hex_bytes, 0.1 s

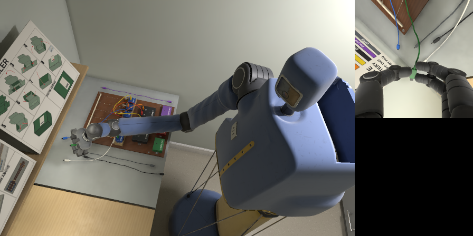R -389 1422 715, -52 85 12, 42 38 -82, 6, tips 0 -16 158, 15 12 160, -15 13 160. Base. Camera 1557, 10 83 55, 99 -12 0

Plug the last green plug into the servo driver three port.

87074477E879771931FFF800800800800800800800800800800800800
